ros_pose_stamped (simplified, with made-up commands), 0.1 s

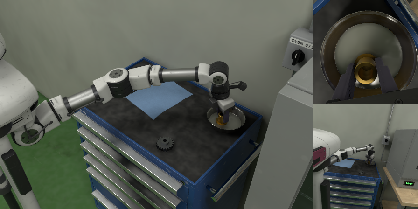R 823 -435 43, 19 -9 -98, -42 -91 0, 33. Camera -46 -884 903, 56 52 -65, 67 -74 -1
pose: {position: {x: 0.8231, y: -0.4355, z: 0.0428}, orientation: {x: 0.971, y: -0.212, z: 0.105, w: 0.024}}
gripper: {position: 0.0335}

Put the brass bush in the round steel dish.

pose: {position: {x: 0.8232, y: -0.4353, z: 0.0408}, orientation: {x: 0.971, y: -0.212, z: 0.105, w: 0.024}}
gripper: {position: 0.0485}
